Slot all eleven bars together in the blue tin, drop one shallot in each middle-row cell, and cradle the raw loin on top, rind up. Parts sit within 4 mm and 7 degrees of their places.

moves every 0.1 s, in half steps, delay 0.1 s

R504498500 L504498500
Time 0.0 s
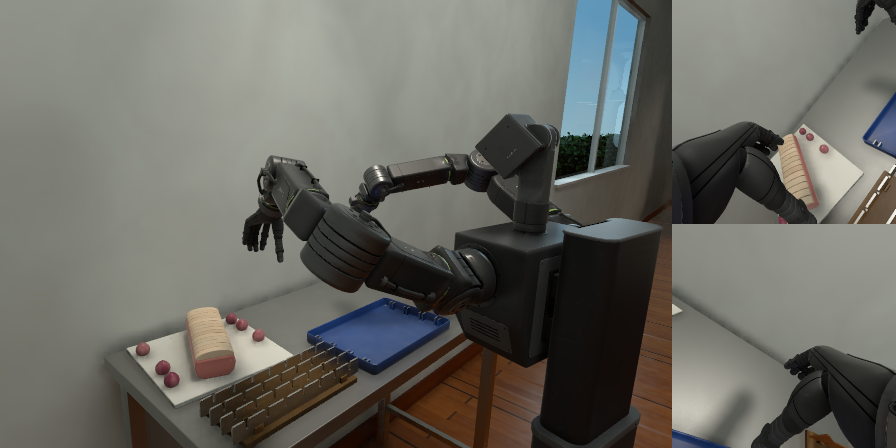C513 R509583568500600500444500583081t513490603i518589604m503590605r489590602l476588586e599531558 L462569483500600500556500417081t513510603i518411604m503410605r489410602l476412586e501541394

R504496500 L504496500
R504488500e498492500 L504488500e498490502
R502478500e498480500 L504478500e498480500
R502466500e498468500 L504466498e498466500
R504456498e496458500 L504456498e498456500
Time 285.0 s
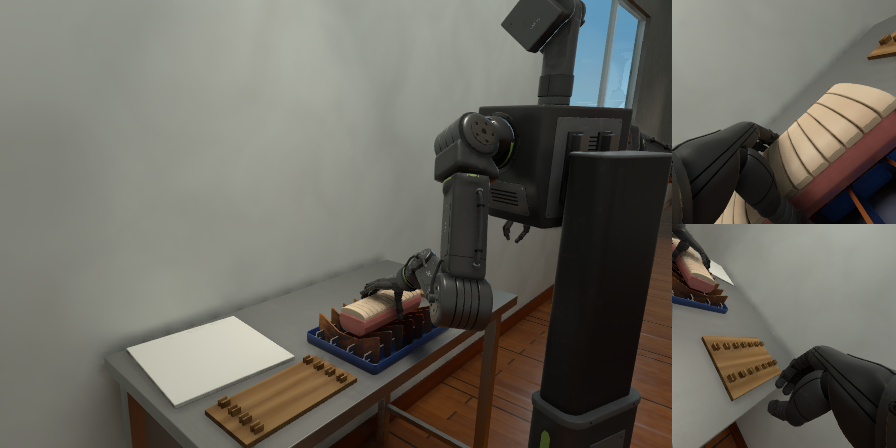C513 R649595620475597508408474530015t513526605i518554605m504553605r489554602l476555591e719526557 L531621533481597516570525433081t513517600i518406602m503405603r489406600l477406581e552576435

Lt501499501i501497496l499500500
Li501498497
L500500498500500498500t499500500i500500501
hold
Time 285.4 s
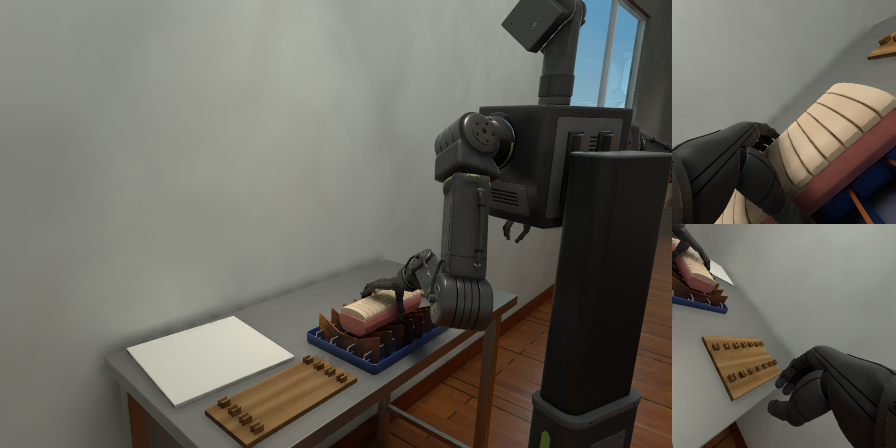C513 R649595619475597508408474530015t513526605i518554605m504553605r489554602l476555591e719526557 L531621533481597516570525433081t514516601i518403599m503405603r489405599l476407582e552576434

Li499503502
Li500502501
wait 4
L498500498
L496500498
hold
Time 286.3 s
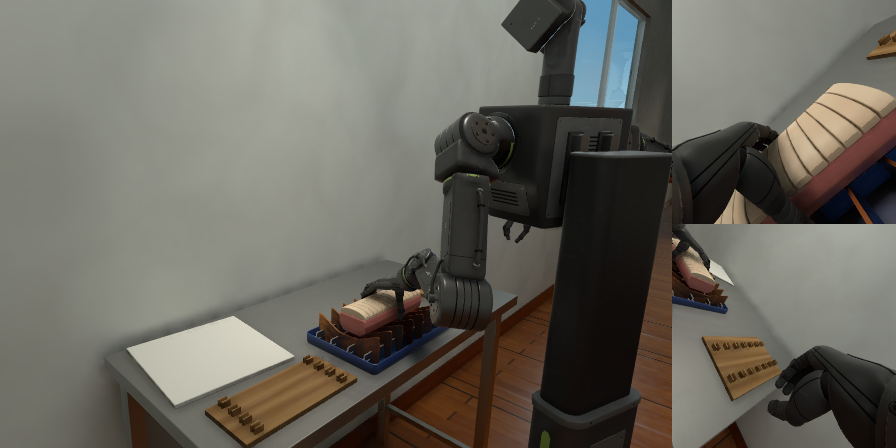C513 R649595619475597508408474530015t513526605i518554605m504553605r489554602l476555591e719526557 L531621533481597516570525433081t513516600i518406601m503405603r489405599l476407582e552576435

hold
hold
L493476493
L485452487
L459430469e455474470
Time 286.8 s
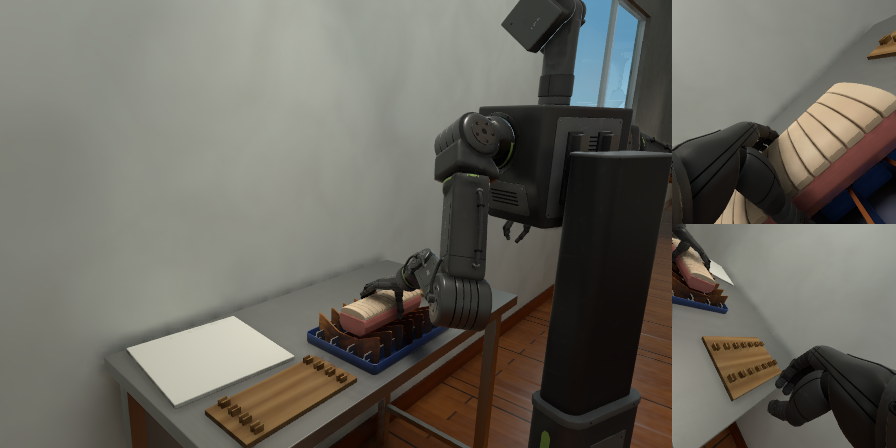C513 R649595620475597508408474530015t513526605i518554605m504553605r489554602l476555591e719526557 L530619533481597516570525433081t513516600i518406601m503405603r489405599l476407582e551576434

L436424453e434456454
L412428437
L401438428
L395448425
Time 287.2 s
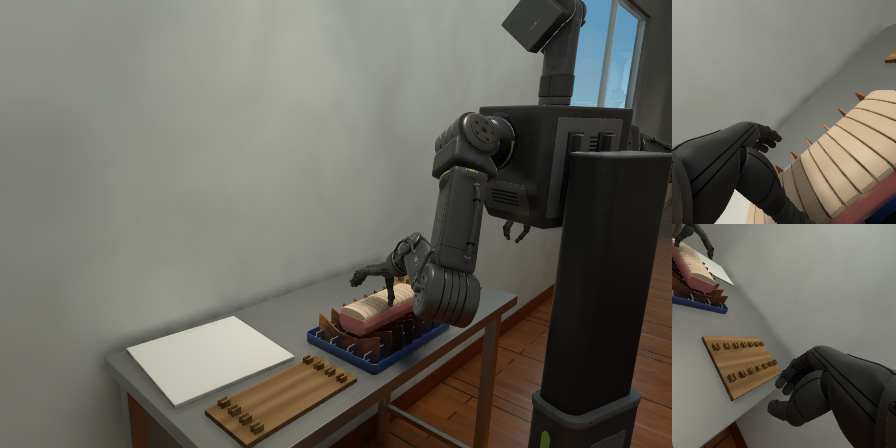C513 R649595619475597508408474530015t513526605i518554605m504553605r489554602l476555591e719526557 L519607525482597516570524433081t513516600i518406601m503405603r489405599l476407582e538566424

L391454423
L389458423500500502500e442386437
L391462423e469398442
L393464425e502424452
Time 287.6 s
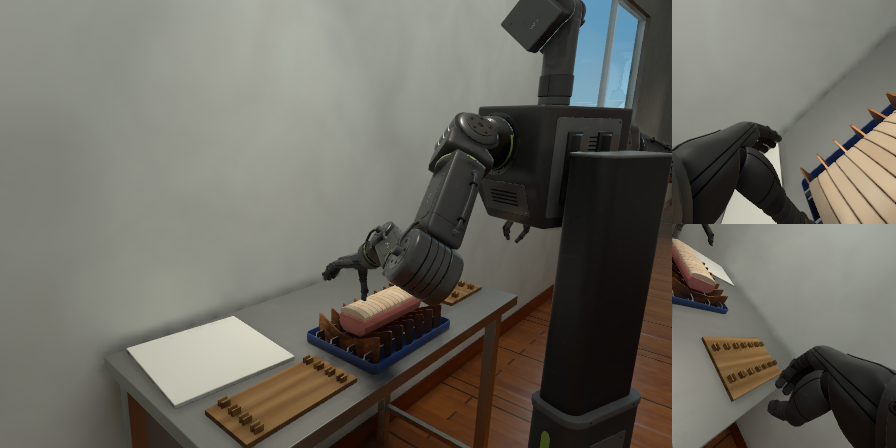C513 R649595619475597508408474530015t513526605i518554605m504553605r489554602l476555591e719526557 L501599512482597516570524433081t513516600i518406601m503405603r489405599l476407582e528547413

L397470429e525454462
L416478439e530476473
L438490453e525492484
L466496473e517500492
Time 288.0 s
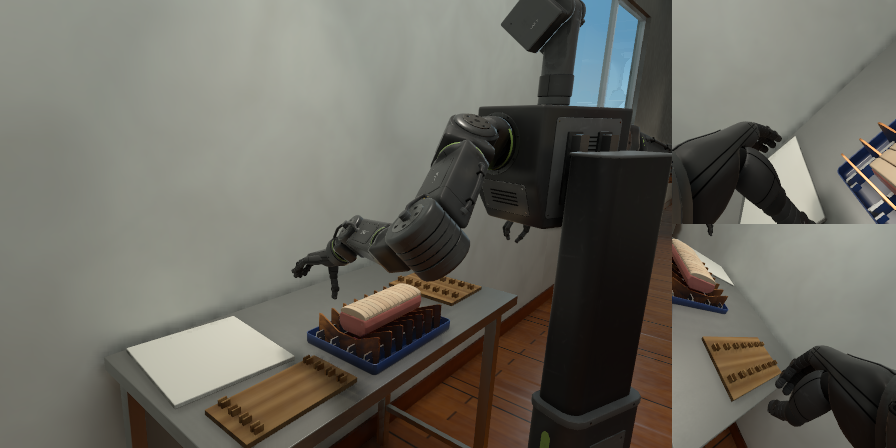C513 R649595619475597508408474530015t513526605i518554605m504553605r489554602l476555591e719526557 L485594501482597516570524432081t513516600i518406601m503405603r489405599l476407582e532541408

L483500485
hold
hold
hold
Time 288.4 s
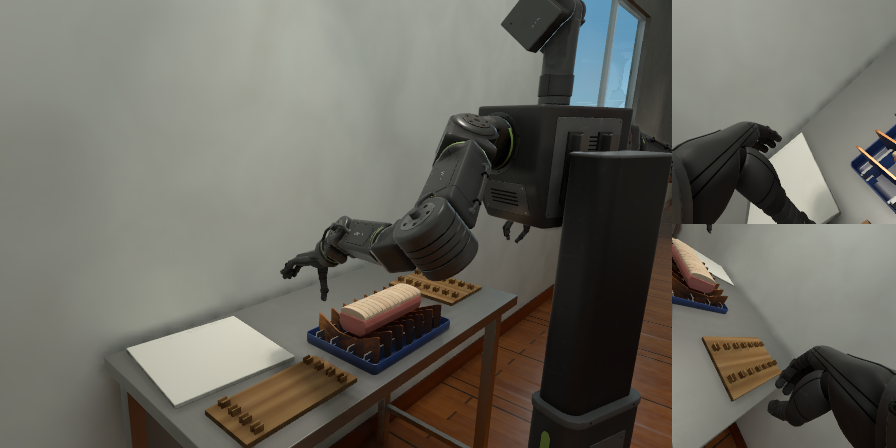C513 R649595619475597508408474530015t513526605i518554605m504553605r489554602l476555591e719526557 L481594499481597516570525433081t513516600i518406601m503405603r489405599l476407582e533541408

hold
hold
L502500500
hold
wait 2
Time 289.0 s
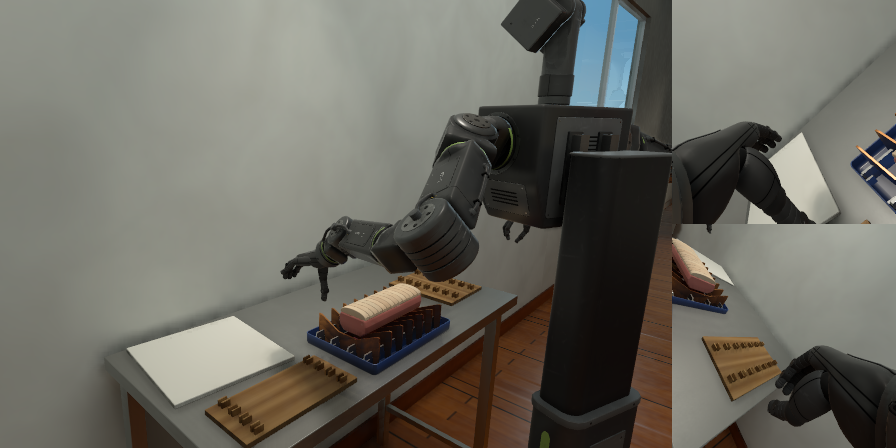C513 R649595619475597508408474530015t513526605i518554605m504553605r489554602l476555591e719526557 L482594499481597516570525433081t513516600i518406601m503405603r489405599l476407582e533541408

hold
hold
hold
hold
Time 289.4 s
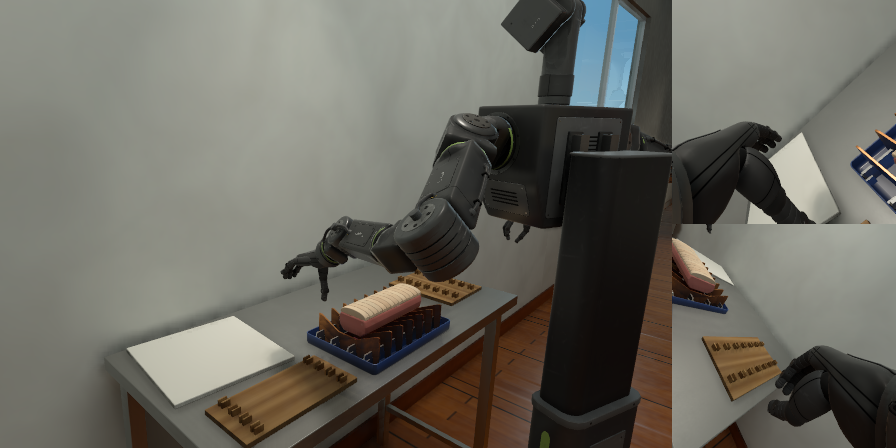C513 R649595619475597508408474530015t513526605i518554605m504553605r489554602l476555591e719526557 L482594499481597516570525433081t513516600i518406601m503405603r489405599l476407582e533541408

hold
hold
hold
hold
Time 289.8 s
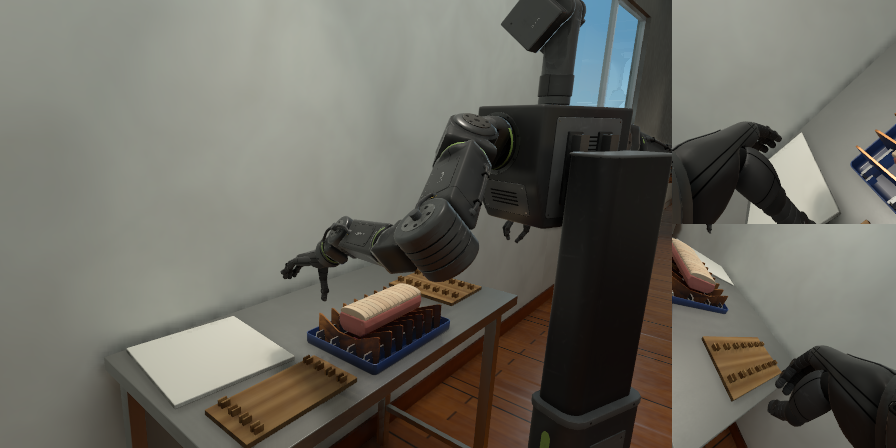C513 R649595619475597508408474530015t513526605i518554605m504553605r489554602l476555591e719526557 L482594499481597516570525433081t513516600i518406601m503405603r489405599l476407582e533541408

done
